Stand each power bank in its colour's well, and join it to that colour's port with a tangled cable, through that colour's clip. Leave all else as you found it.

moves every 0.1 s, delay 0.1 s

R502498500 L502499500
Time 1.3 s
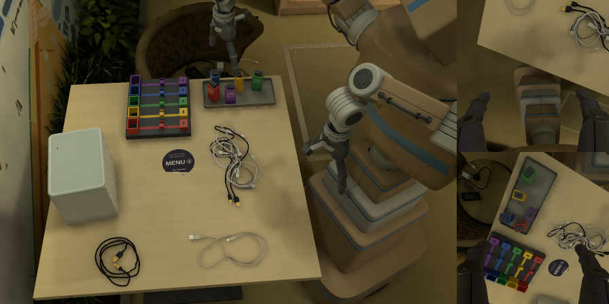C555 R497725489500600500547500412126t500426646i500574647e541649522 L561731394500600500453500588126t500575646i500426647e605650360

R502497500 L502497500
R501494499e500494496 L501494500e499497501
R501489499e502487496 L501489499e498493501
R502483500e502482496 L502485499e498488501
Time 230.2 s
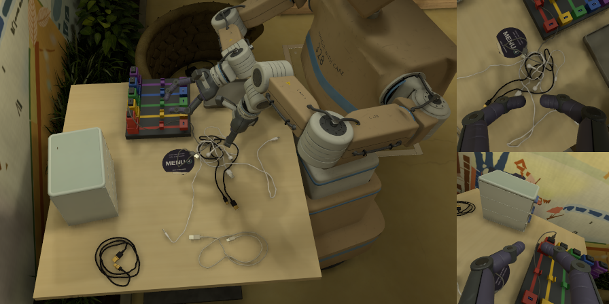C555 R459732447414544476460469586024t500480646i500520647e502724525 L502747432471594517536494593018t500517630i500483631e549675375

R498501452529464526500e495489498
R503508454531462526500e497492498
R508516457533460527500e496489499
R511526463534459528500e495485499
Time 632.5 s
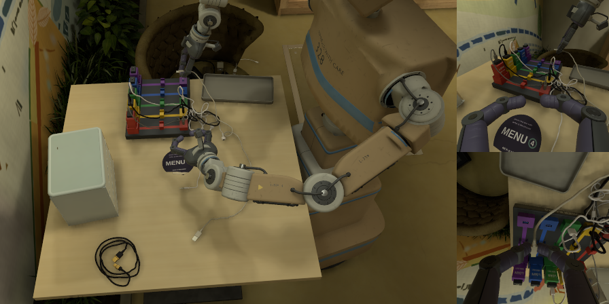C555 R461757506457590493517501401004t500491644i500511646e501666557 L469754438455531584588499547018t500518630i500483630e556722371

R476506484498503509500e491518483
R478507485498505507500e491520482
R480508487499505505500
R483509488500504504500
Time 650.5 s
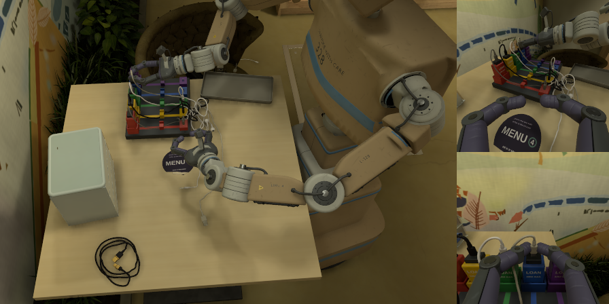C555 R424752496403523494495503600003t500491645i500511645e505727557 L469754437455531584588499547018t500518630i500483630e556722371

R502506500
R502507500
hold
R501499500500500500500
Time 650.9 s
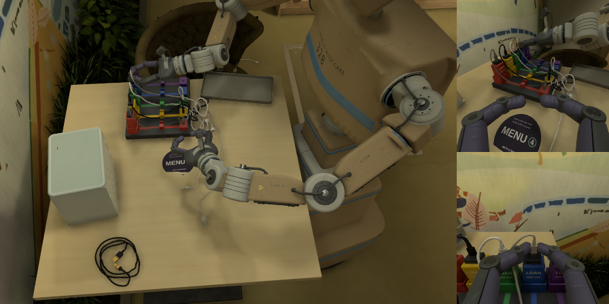C555 R423752496403523494495504600003t500491645i500511645e506727557 L469754437455531584588499547018t500518630i500483630e556722371

R502499500501500499500
hold
hold
hold
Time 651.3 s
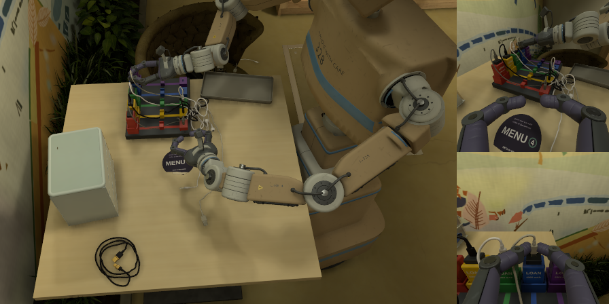C555 R423752496403523494495503600004t500491645i500511645e506727557 L469754437455531584588499547018t500518630i500483630e556722371

hold
R502500500
R503501500
R503502500
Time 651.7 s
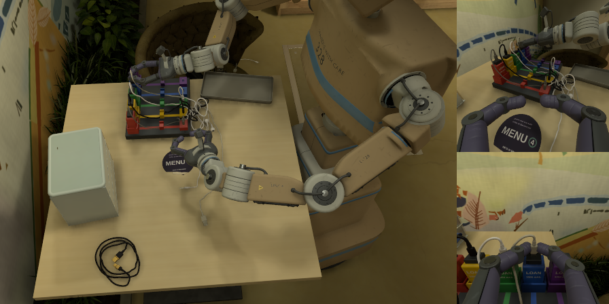C555 R424752496403523494495503600004t500491645i500511645e506727557 L469754437455531584588499547018t500518630i500483630e556722371

R502504500
R502505500
R502507500
R502508500
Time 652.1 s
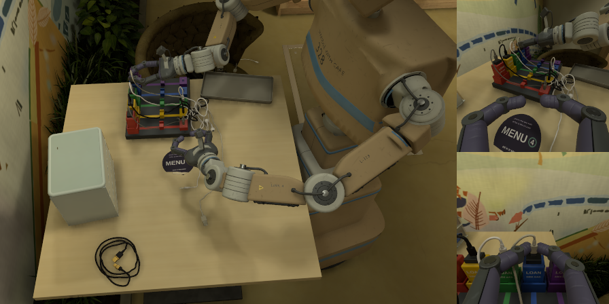C555 R424752496403523494495504600003t500491645i500511645e506727557 L469754437455531584588499547018t500518630i500483630e556722371

R503509500
R503510500
R503510500
hold
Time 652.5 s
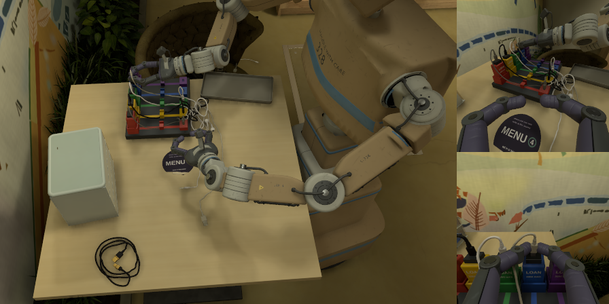C555 R424753496403523494495503600004t500491645i500511645e506728557 L469754437455531584588499547018t500518630i500483630e556722371

hold
hold
hold
hold
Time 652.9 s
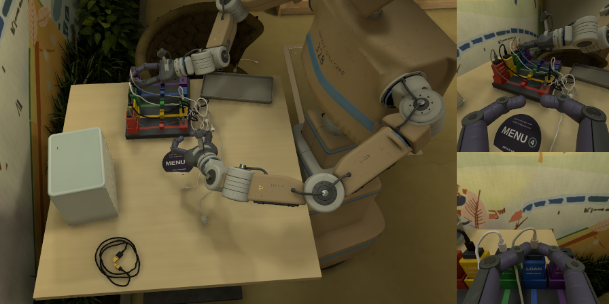C555 R424754496403523494495503600003t500491645i500511645e506728556 L469754437455531584588499547018t500518630i500483630e556722371

hold
hold
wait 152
R502500500 Lt500502500i500498500
R502498500
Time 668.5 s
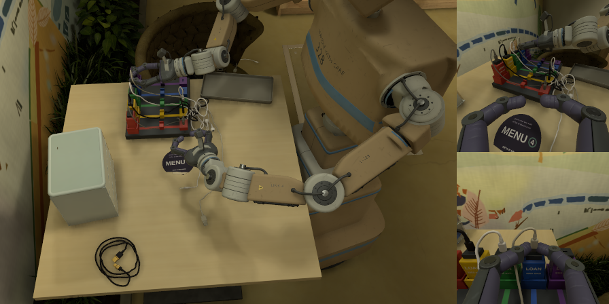C555 R424754496403523494495503600003t500491645i500511645e506728556 L469754437455531584588499547018t500518630i500483630e556722371

R502495500
R503491500
R506486500500499500500
R509484500501498500500 L502498500
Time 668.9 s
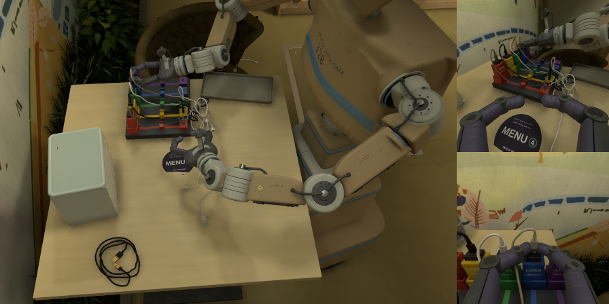C555 R424752496403524494495503600004t500491645i500511645e506728557 L469754437455531584588499547022t500520630i500481630e556722371

R513487499503496501500 L500494500
R516489498504493503500e498491508 L496488500
R518493496506490504500 L492482503500499500500
R519497495509487505500 L490479508500498500500
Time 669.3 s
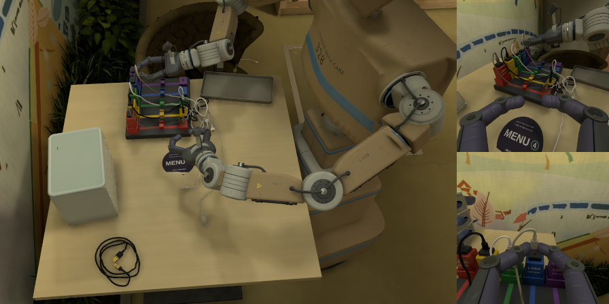C555 R429748496403523489489499599004t500491645i500511645e505724561 L468752437455531584588499547022t500520630i500481630e555720372

R520499494510486505500 L492482516500496500500
R520499494509485505500 L495487524500494500500
R520499494510485506500 L497491530500493500500
R520499494510485506500 L498493534501492500500
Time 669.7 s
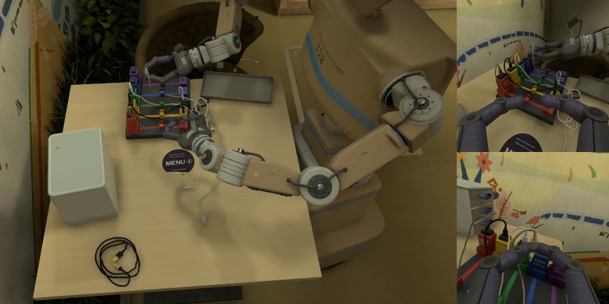C555 R438747492406518470467482593004t500491645i500511645e507722568 L463744446450531581585499553022t500520630i500481630e553719375

R520498494510485505500e503487517 L498494535501492500500
R520498494510485505500e502486516 L498494536501492500500
R519499494510485505500 L498494535501491501500
R519499493509485505500 L499495535500491501500
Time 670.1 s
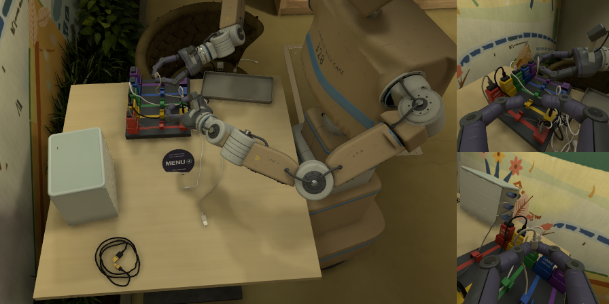C555 R446747489414518453449465579004t500491645i500511645e509718575 L462742461441531574578498563022t500520630i500481630e553725382

R518498493509485505500 L499495532500492500500e495503523
R518499494509486504500 L499495531501493500500e494501523
R513499496506490503500 L499496522500495500500
R509499497504493502500 L500497514500497500500
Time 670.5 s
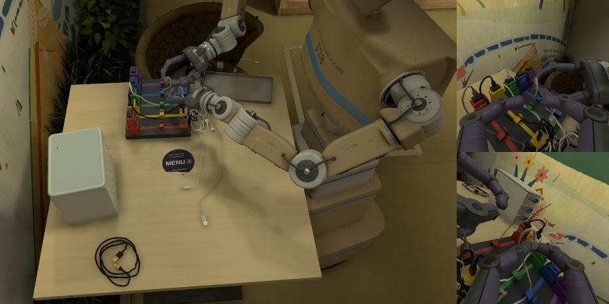C555 R453747486424520438438452562003t500491645i500511645e511713581 L461741475433530568570498571022t500520630i500481630e551728391

R505498498 L501497506
hold
hold
hold
L502499500500499500500
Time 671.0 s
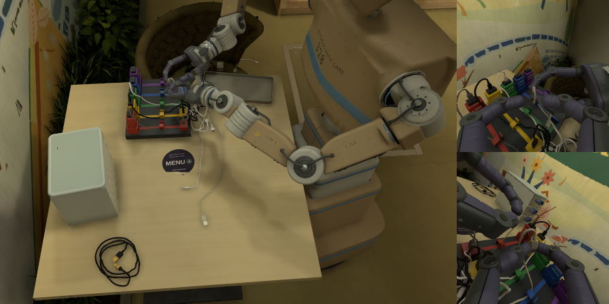C555 R455747486426520436436450558003t500491645i500511645e512711583 L461740478431530566569498572022t500520630i500481630e551728395

L500499501t500497499i500503499
R502498499 L498500503t500491496i500512494
L495501506t500496499i500505498
L493502508t500491496i500513494
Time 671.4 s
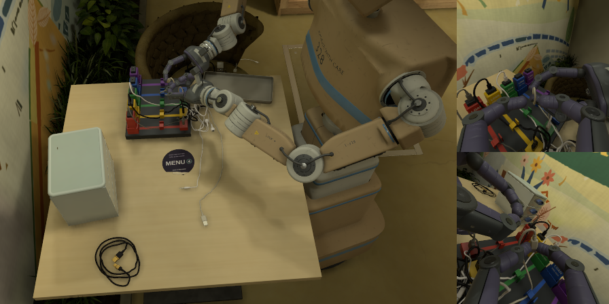C555 R455747486426520436436450558003t500491645i500511645e512711583 L460741479431531566568498573011t500514628i500487627e551728396

L492503509t500503503i500496504
L493503508500500501500
L494502507
L495501505t500502501
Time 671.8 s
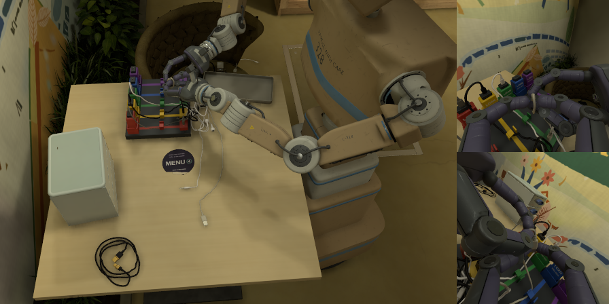C555 R455747486426520436436450558003t500491645i500511645e512711583 L456743483431530566569498573012t500515630i500486630e549726402

L496500504
L498500503i500499500
L500499502
L501499500
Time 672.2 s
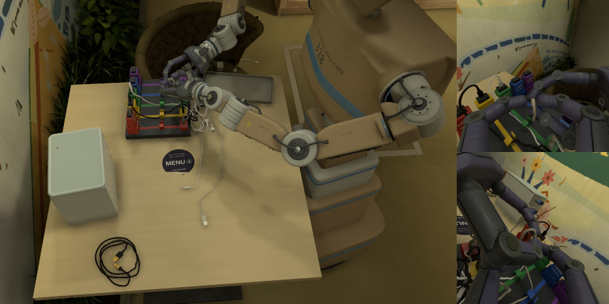C555 R455747486426520436436450558003t500491645i500511645e512711583 L454744485431530566569498573015t500516630i500485631e548725405

hold
hold
Lt500495500i500505500
L502498499
Lt500495500i500505500
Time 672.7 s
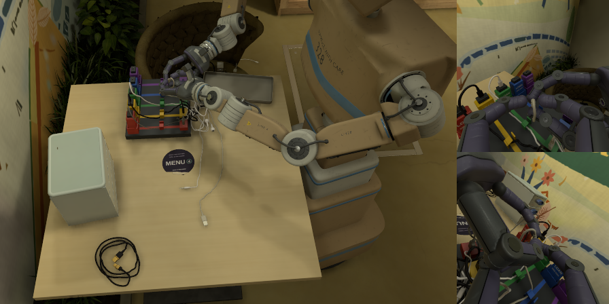C555 R455747485426520436436450558003t500491645i500511645e512711583 L453744485431530566568498573011t500514630i500486631e548725406

L502498499t500496500i500505500
Lt500497500i500505500
Lt500496500i500505500
Lt500498498i500504497
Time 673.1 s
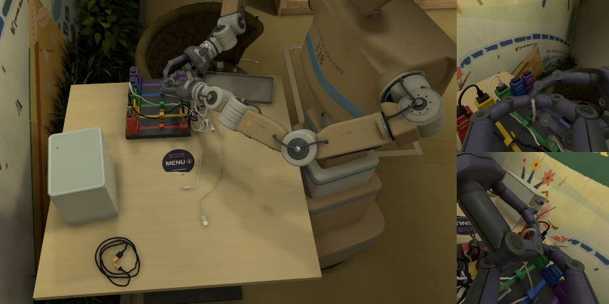C555 R455747486426520436436450558003t500491645i500511645e512711583 L454744485431530566568498573003t500510631i500491631e548725406

Lt500493494i500513491
Lt500487489i500521483
Lt500485488i500524481
Lt500485490i500523483
